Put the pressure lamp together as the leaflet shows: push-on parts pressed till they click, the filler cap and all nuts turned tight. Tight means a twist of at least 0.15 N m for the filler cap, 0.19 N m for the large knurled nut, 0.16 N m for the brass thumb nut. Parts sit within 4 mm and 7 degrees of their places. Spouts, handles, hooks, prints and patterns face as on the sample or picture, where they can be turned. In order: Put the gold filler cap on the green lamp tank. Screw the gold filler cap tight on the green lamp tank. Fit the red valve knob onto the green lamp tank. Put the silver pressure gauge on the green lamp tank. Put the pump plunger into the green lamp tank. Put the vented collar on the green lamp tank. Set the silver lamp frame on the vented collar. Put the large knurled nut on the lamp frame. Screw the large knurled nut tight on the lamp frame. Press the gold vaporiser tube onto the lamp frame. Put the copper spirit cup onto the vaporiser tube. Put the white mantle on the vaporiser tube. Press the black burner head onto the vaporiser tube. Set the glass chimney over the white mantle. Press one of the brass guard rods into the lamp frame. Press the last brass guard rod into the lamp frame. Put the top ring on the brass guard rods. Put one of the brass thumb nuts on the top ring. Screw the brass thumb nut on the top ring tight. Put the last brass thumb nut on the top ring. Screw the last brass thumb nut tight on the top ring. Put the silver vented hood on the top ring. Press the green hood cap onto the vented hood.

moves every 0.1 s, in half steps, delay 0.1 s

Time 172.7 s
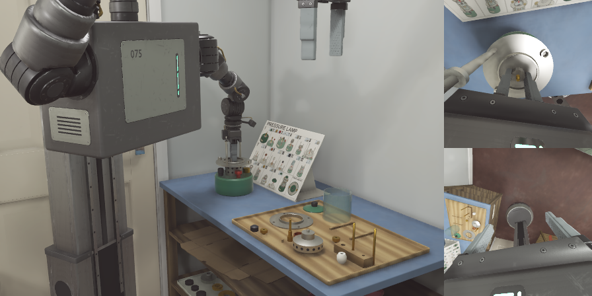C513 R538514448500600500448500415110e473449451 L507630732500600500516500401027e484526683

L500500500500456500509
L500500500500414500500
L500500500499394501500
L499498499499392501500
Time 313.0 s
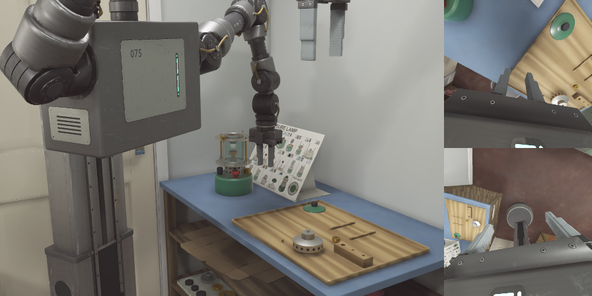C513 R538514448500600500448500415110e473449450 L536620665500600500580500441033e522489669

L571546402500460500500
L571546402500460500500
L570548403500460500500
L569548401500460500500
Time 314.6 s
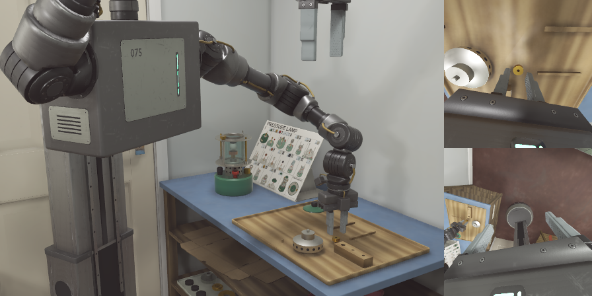C513 R538514447500600500448500415110e473449450 L583654600500600500596500529033e551555642

hold
hold
R500506500e497504506 L500498500e502500504
R500514500e497512506 Le503504506
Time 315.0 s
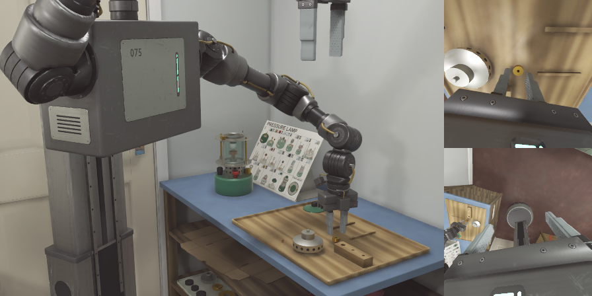C513 R538514447500600500448500415110e473449450 L583654600500600500596500529033e551555642

R499522501e499522501 Le502510507
R500528500e500530500 Le500514508
R499536499e500536500 Le502518510
R500538497e499538501 Le502518510
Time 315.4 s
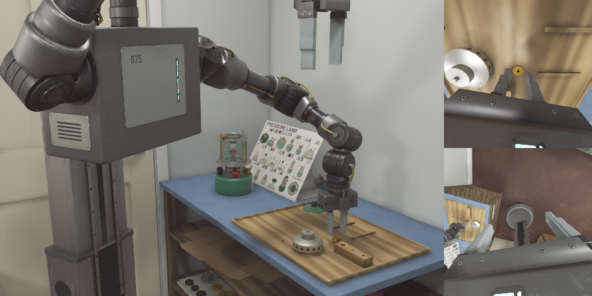C513 R538518448500600500448500415110e473453450 L583654600500600500596500529033e551557644

R499534499e499536501 Le502516510
R500528500e500530500 Le502514507
R499522501e500522500 L499500501e502512504
R500512500e500512500
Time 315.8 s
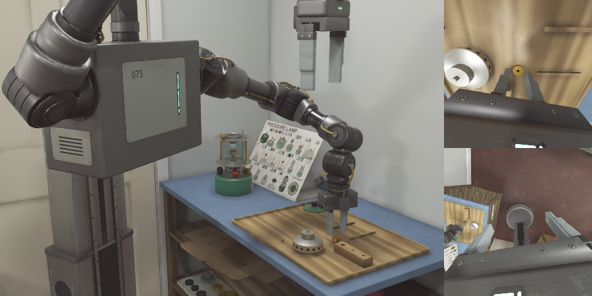C513 R538525447500600500448500415110e473460450 L583654600500600500596500529033e551560646

hold
hold
hold
hold
L500512500
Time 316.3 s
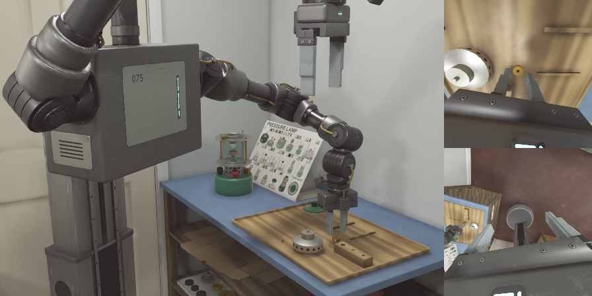C513 R538527447500600500448500415110e473462450 L583654600500600500596500529033e551561646

L500520500
L500524500
L500522500
L500516500500498500500
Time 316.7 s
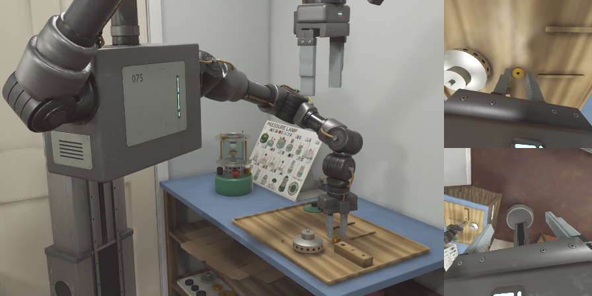C513 R538527447500600500448500415110e473462450 L583657600500600500596500529033e551562645

L500508500
hold
hold
L499500499500500500496
hold
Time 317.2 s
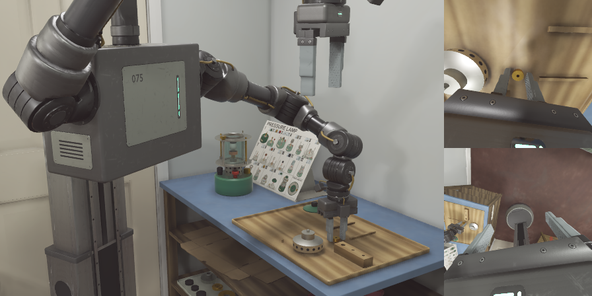C513 R538527447500600500448500415110e473462450 L583659600500600500595500530033e551564645

L500500500
L500500500500500500496
hold
L500500500500500500496
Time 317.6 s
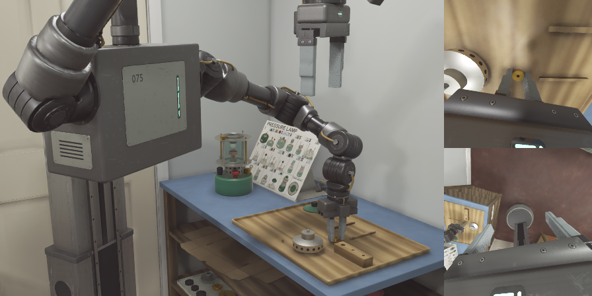C513 R538527447500600500448500415110e473462450 L583660600500600500595500530025e551564645

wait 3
L500500500500500500496
hold
hold
L500480500
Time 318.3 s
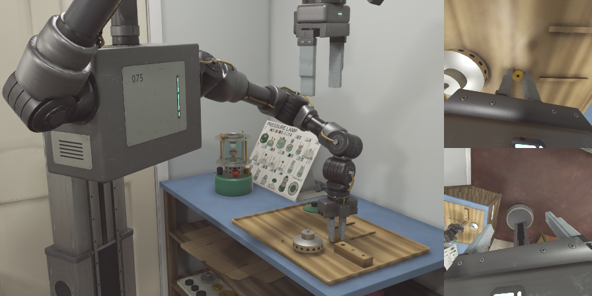C513 R538527447500600500448500415110e473462450 L583660600500600500595500530023e551564644

L497462503500496500500
L492452517500488500500
L481452537500480500500
L468452566500474500500
